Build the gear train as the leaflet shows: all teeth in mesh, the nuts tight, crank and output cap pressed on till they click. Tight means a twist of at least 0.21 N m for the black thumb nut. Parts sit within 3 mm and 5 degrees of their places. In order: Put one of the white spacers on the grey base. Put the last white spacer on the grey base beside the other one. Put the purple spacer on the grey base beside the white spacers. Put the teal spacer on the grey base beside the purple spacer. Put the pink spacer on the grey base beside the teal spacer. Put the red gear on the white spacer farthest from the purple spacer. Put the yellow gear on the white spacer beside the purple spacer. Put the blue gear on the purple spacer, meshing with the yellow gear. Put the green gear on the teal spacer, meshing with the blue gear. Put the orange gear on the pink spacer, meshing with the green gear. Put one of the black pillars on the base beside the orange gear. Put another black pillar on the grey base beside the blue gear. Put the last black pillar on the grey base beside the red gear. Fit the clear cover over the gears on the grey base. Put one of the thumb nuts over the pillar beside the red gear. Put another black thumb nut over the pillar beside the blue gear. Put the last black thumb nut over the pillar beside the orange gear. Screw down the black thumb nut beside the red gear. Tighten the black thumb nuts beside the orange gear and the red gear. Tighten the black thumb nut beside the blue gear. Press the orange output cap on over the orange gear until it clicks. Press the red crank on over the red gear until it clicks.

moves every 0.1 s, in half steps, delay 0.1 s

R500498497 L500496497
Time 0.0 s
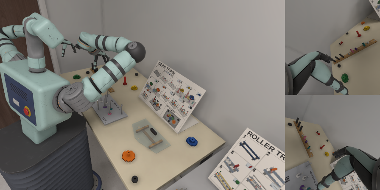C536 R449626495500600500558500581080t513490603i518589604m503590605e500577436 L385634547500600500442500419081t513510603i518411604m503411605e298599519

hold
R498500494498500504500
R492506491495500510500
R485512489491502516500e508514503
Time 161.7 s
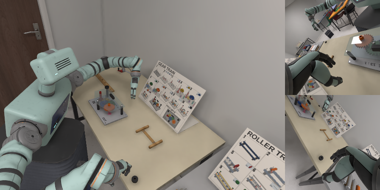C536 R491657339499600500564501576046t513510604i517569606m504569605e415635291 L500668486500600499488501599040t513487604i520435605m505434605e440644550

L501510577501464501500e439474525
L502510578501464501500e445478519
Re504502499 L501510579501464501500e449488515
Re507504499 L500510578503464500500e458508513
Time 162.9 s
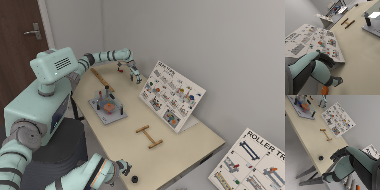C536 R491657339499600500564501576046t513510604i517569606m504569605e415634291 L501675536500600499420501560040t513487604i520435605m505434605e413648558

L501510577500462500500
L503510575501462501500
L503508575503464500500
L501510577503464500500
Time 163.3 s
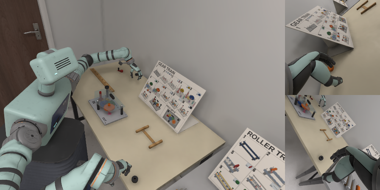C536 R491657340499600500564501576046t513510604i517569606m504569605e415634291 L502678556500600499405500532040t513487604i520435605m505434605e410650558

L501510577500464500500
L503510575500464500500
L503510575501462501500
L503510575503462500500
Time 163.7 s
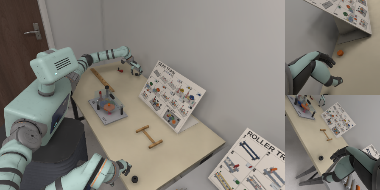C536 R491657340499600500564501576046t513510604i517569606m504569605e415634291 L503680573500600499400500504040t513487604i520435605m505434605e411649558

L503510575501464499500
L503510575500464500500
L501510571501464501500
L501510561503466500500
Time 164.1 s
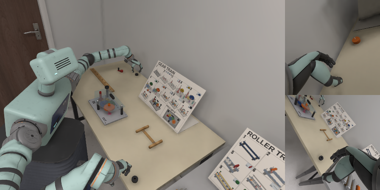C536 R491657340499600500564501576046t513510604i517569606m504569605e415634291 L504683591500600499403499477040t513487604i520435605m505434605e415647557

L500516543501476499500
L500524527501488499500
L499522511
L499514501
